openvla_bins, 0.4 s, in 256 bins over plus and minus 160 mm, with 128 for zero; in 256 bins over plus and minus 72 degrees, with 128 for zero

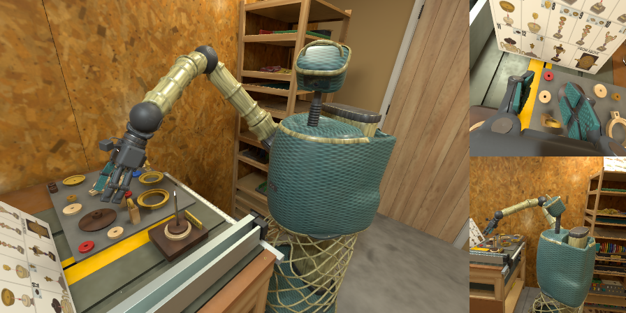R -352 97 591, -45 89 -2, -68 -32 66, 58. Base. Camera 1401, 4 -91 -41

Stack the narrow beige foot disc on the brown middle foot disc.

112 173 147 131 117 121 133 128 128 128
